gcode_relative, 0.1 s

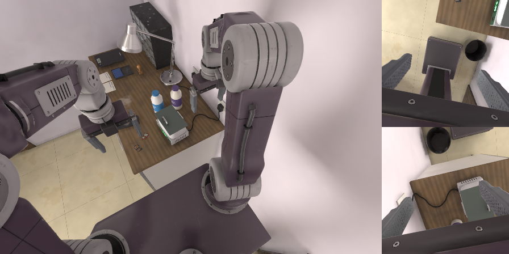R 358 -308 389, 0 0 -100, 0 100 0, 110. L 343 32 417, 0 0 -100, 0 -100 0, 110. Camera 2 -35 914, 47 -26 -85, -49 -87 0

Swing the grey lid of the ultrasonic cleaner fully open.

T1 G91 G1 X0.2 Y-0.2 Z0.2 A0.0 B0.0 C0.0 S104.0
T2 G91 G1 X0.0 Y-0.5 Z0.4
